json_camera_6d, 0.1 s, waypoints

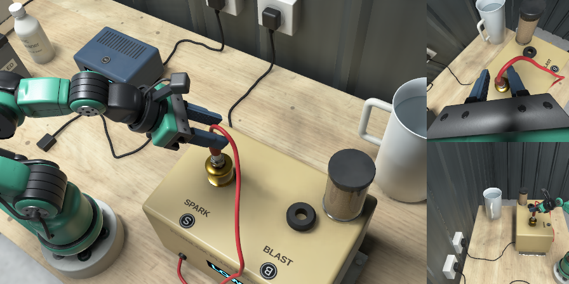R 2 -16 607, 78 21 58, 22 79 -58, 29. Camera 1679, -12 -56 -82
{"arm": {"position": [0.002, -0.016, 0.607], "rotation": [0.583, -0.578, -0.572, 0.216, 0.788, -0.576], "gripper": 0.029}}

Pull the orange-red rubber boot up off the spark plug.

{"arm": {"position": [0.006, 0.001, 0.631], "rotation": [0.586, -0.577, -0.569, 0.219, 0.789, -0.575], "gripper": 0.029}}
